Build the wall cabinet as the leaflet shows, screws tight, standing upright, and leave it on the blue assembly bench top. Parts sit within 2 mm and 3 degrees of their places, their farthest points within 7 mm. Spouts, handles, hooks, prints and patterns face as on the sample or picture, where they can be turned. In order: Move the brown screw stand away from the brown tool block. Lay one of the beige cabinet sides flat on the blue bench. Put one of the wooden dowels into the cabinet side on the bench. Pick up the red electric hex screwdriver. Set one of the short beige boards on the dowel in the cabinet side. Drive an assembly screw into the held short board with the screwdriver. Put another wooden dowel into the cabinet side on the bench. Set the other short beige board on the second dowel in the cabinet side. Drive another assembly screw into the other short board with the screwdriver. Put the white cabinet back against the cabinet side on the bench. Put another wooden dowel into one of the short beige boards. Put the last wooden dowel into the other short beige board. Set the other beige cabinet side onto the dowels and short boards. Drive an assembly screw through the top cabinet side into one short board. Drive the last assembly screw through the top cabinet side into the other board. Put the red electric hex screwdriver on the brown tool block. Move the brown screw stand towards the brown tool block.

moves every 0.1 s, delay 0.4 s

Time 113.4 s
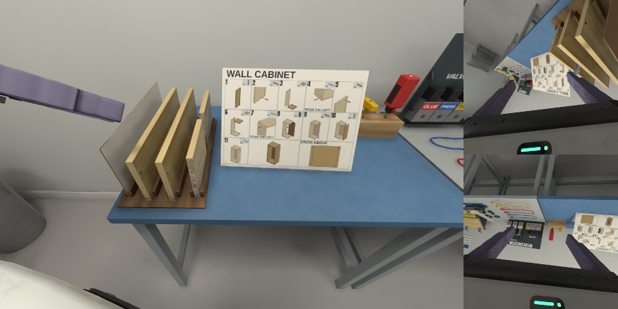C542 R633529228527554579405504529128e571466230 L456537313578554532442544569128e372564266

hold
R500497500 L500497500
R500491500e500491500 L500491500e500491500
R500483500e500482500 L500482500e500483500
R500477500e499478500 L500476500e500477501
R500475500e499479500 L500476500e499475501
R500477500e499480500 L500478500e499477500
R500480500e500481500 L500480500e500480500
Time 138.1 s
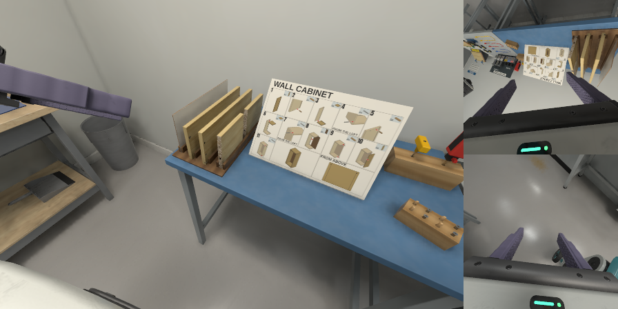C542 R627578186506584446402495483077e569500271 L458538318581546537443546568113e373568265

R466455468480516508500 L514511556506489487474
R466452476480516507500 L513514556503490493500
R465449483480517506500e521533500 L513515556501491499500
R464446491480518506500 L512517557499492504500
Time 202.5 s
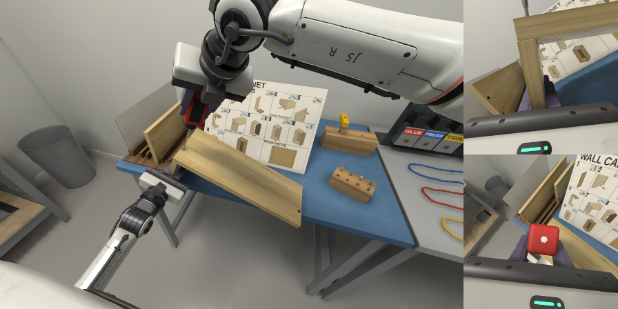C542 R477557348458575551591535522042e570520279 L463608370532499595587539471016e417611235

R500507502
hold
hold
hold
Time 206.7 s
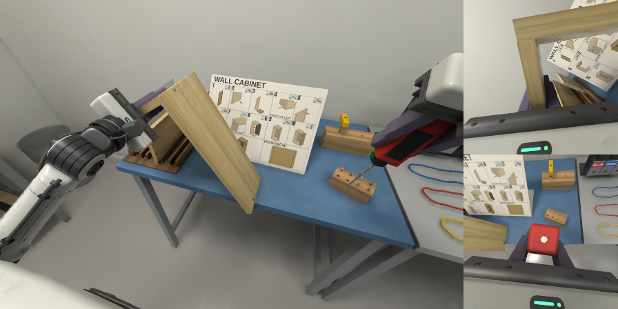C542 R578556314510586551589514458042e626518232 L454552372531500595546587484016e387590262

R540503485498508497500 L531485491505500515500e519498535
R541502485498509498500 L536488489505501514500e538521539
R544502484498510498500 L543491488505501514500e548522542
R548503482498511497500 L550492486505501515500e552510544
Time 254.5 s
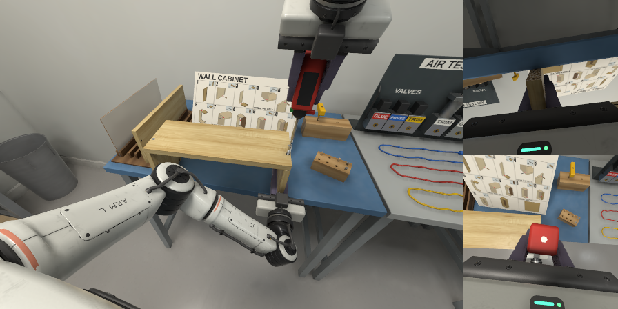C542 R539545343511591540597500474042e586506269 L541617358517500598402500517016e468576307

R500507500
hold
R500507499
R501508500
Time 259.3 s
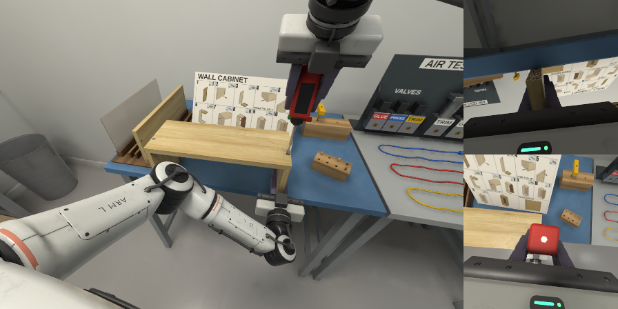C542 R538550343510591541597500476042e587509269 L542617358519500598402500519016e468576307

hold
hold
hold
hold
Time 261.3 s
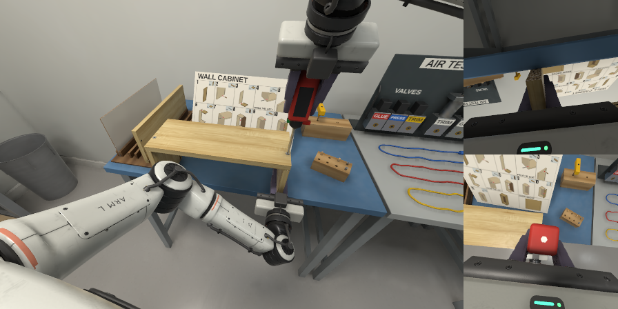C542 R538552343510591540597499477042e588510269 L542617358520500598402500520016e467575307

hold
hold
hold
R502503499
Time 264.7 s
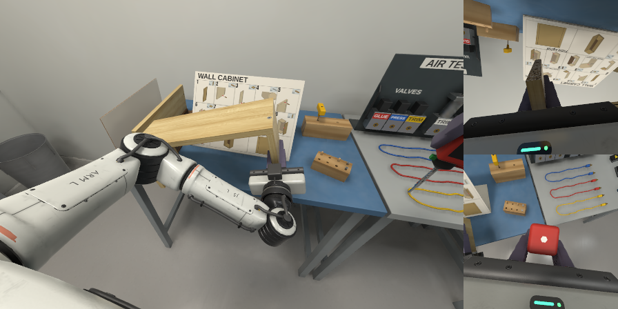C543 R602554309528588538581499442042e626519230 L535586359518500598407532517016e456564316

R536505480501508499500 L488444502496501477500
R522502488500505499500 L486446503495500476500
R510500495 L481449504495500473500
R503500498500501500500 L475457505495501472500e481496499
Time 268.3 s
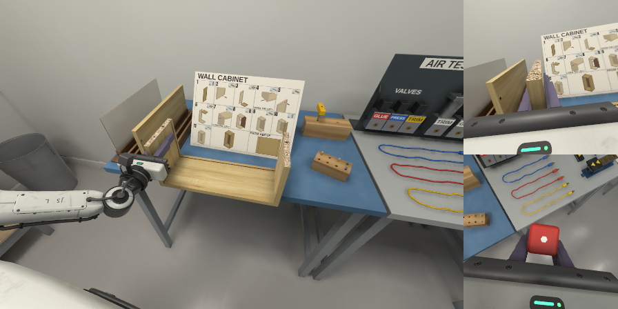C542 R635560292538587532565500424042e633529204 L446594377520499598598500480016e376558279

L500499500500500500524
hold
hold
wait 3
L499498499
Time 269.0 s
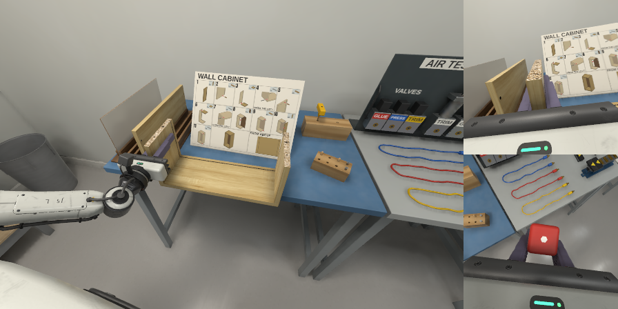C542 R635560292538587532565500424042e633529204 L446595377520499598598500480016e376558279

L499490497
L499476494
L498460490
L495452489498498500484
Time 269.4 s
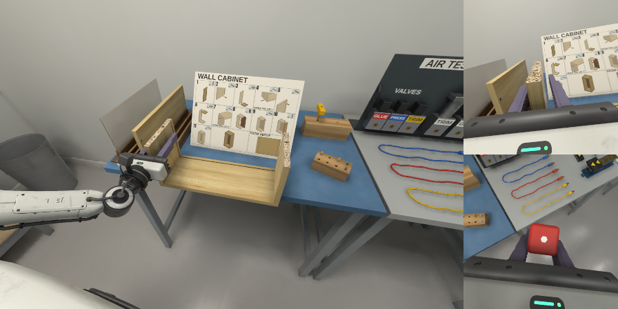C542 R635560292538587532565500424042e633529204 L446594377520499598598500480040e376558279

L490457491495495500500
L483469496490492500500
L475487502483487500500
L469500505477484499500
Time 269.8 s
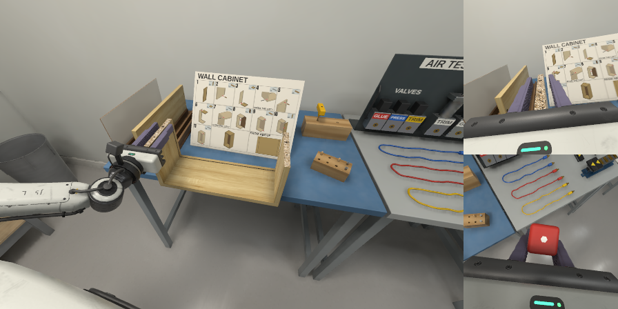C542 R635560292538587532565500424042e633529204 L445581374520500598598500480040e373550277

L467506505475485499500
L466507505474487499500
L466506504472489498500
L466506503471491497500
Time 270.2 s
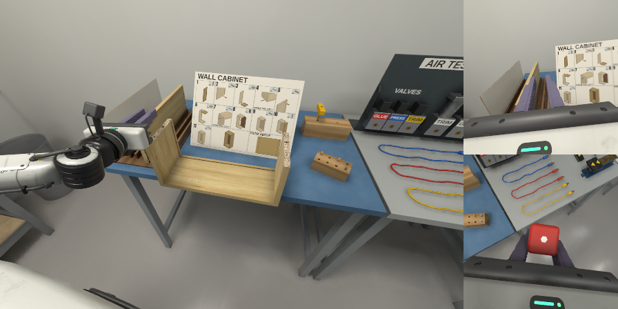C542 R635560292538587532565500424042e633529204 L437570373504519598600498496024e370538273

L466505502471495497500
L467504501470499497500
L468503501470503497500
L469503501471506497500e521512534
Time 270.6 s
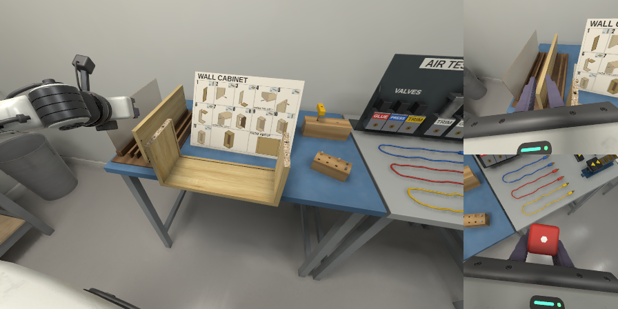C542 R635560292538587532565500424042e633529204 L421572375487556582599499516024e370538274

L470502501473509499500e525505536
L472501500475512500500
L474501500477514501500
L476500500480515502500
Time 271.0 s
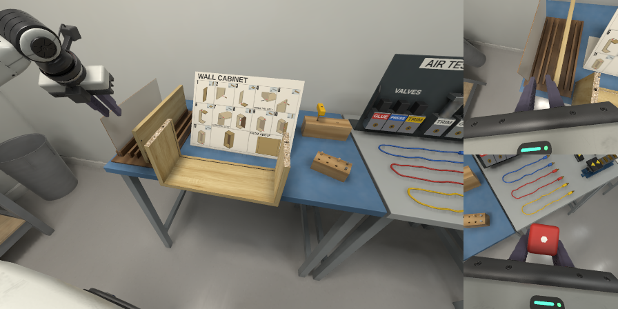C542 R635560292538587532565500424042e633529204 L407573376491587549599501516024e375544283

L481500500485512503500
Re500500501 L486500500490508503500e519480515
L490500500494504503500e511485507
hold
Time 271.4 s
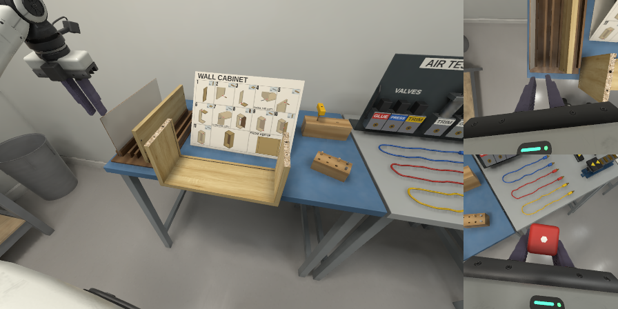C542 R635560292538587532565500424042e633529204 L396573376500599514600501495024e388543299

hold
hold
L498500500
B501500502
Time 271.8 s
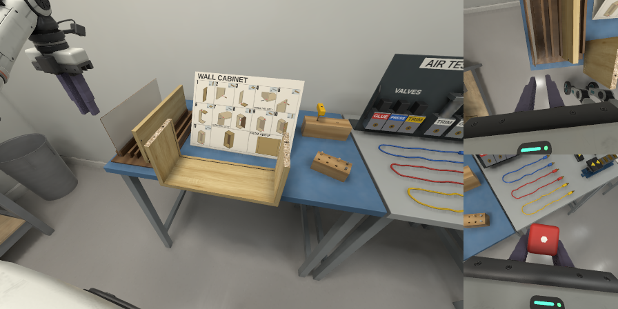C542 R635560292538587532565500424042e633529204 L391573376499600500599501483024e397535307

B503500512
B505500528
R498499501 L498501500 B508500544
B511501556
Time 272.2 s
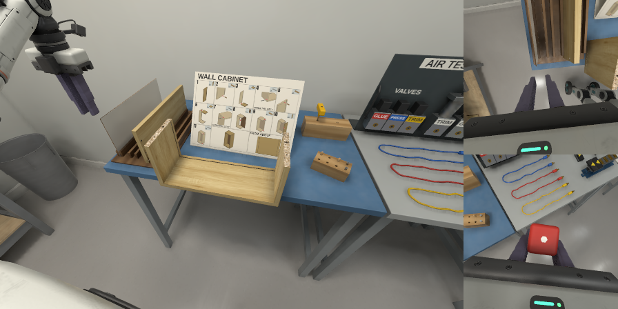C542 R635560292538587532565500424042e633529204 L391573376498600500599502484024e397535307

R499499502 B512501563
L499501500 B512501564
L499500499 B511500560
B509500551
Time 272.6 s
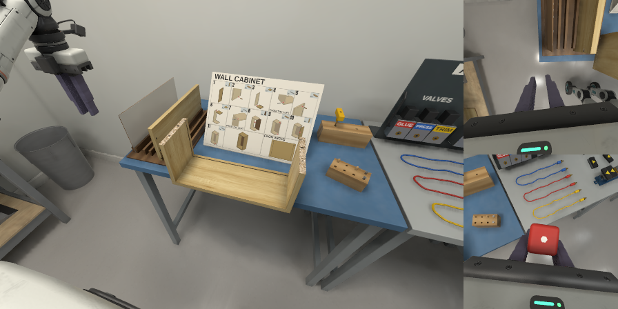C542 R635560292538587533565500424042e632529201 L390573376497600500599503484024e399535309

L501499500 B507500538
R500499498 B504500521
L501500500 B505500506
R501498497 L502499500500500500500 B514500499
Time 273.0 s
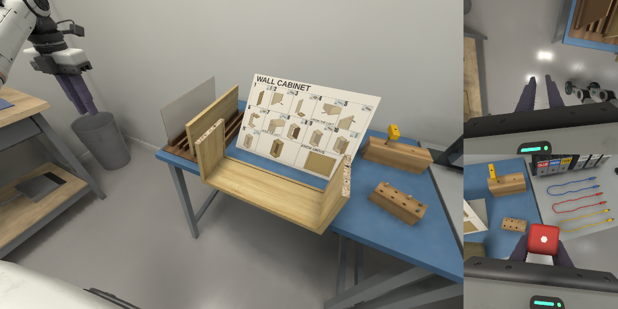C543 R635560292538587532565499424042e633529202 L390573376498600500599502484024e398535308

L502500501 B529500499
B543500500
B552500500
B552500499
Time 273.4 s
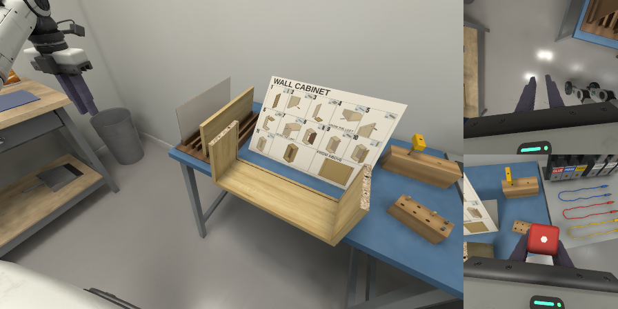C542 R635560292538587532565500424042e633529205 L390573376498600501599502484024e397535307

B545500499
B533500500
B517500500
B504500495
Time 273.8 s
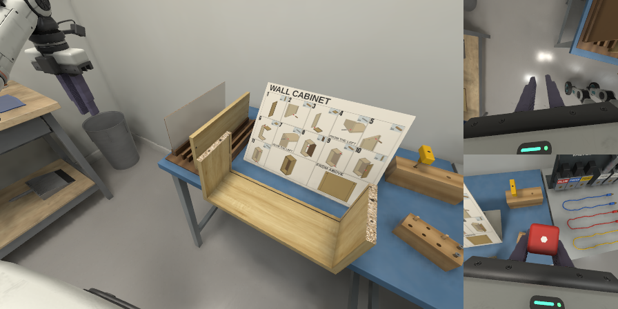C543 R635560292538587532565500424042e632529201 L391573376498600500599502484024e396535304

B501500483
B504500467
R502501500 L503501502 B508500452
L503501503 B510500441
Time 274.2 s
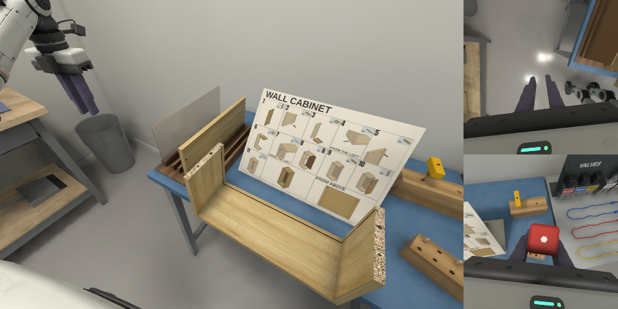C543 R635560292538587532565499424042e633529204 L390573376498600500599502484024e397535306

B511499435
B512499434
B511500438
B509500446
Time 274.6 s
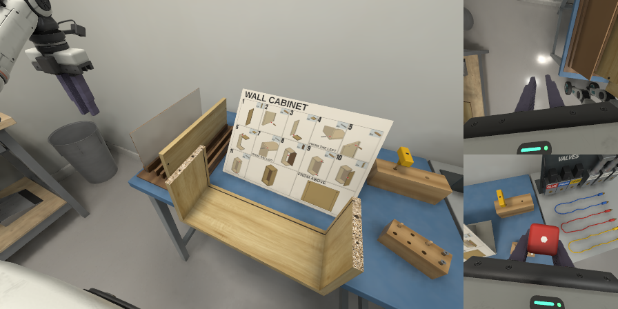C543 R635560291538587532565500424042e633529207 L391573376498600500599502484024e395535304

B507500458
B505500473
R499498500 L499500499 B502500489
R498498501 L497500499
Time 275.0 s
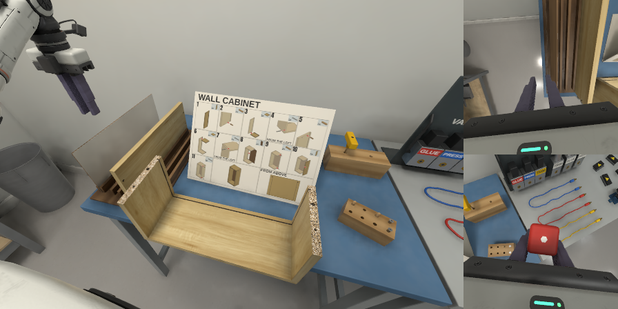C543 R635560291538587533565500424042e633529206 L391573377498600500599502484024e395535305

R498498501
hold
hold
hold
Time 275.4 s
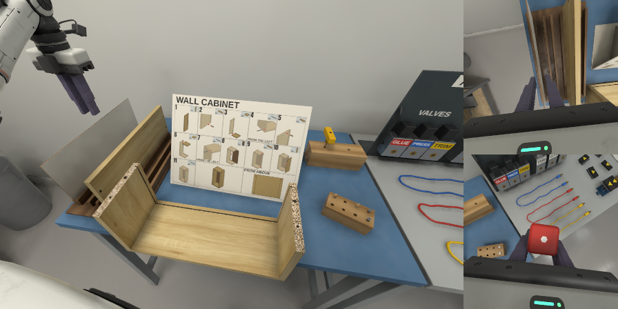C543 R635560292538587532565500424042e633529204 L391573376497600500599502484024e397535307

hold
L499508500
L499516499
L499525499
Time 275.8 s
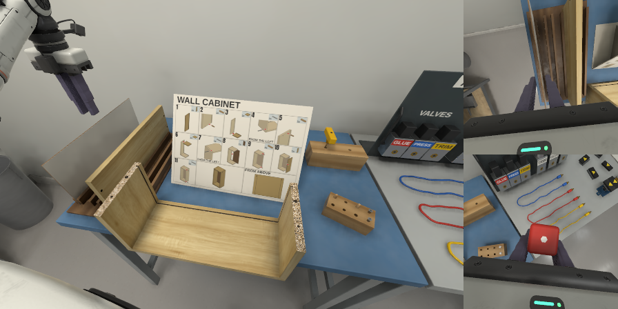C542 R635560292538587532565500424042e633529204 L390573376498600500599502484024e397535307

L498532499
L498535499
L498536499
L499535499
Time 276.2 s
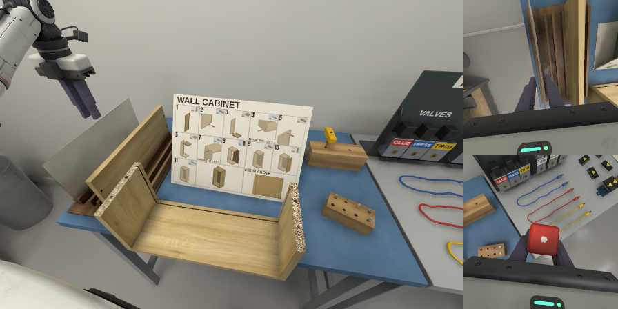C542 R635560292538587532565500424042e633529204 L390577376498600500599502484024e396537307

L499535499
L499535500
L499534500500499500500
L499528500
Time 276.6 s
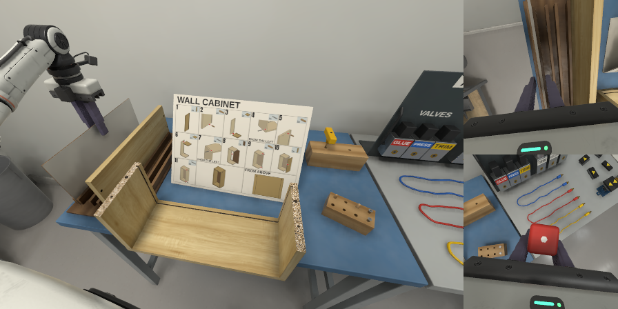C542 R635560292538587532565500424042e633529204 L389593376498600500599502484024e392544303

L499519500501500500476
L500509500
L500503500500500500500
L500500500
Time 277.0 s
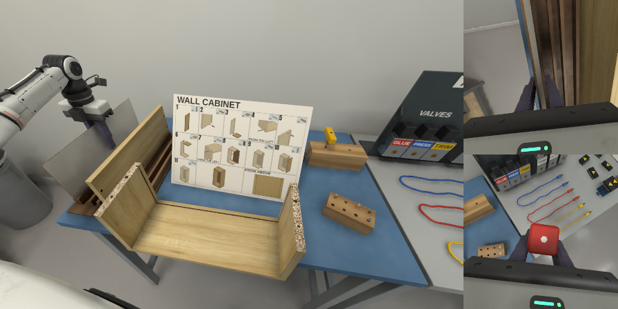C542 R635560292538587532565500424042e633529204 L389608376498600500599502484024e391550301

hold
hold
L500498500
L500490500
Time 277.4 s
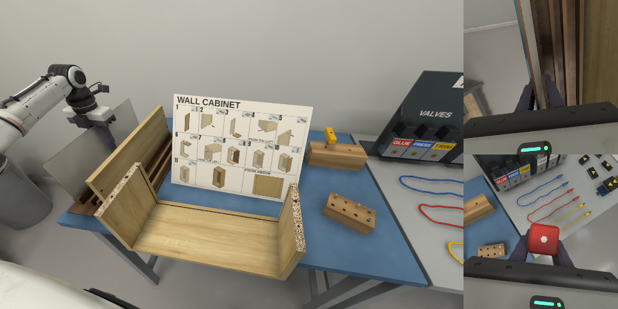C542 R635560292538587532565500424042e633529204 L389612376498600500599502484016e390552300

L500479500
L500462500
L500448500e503479506
L500441500e507476509
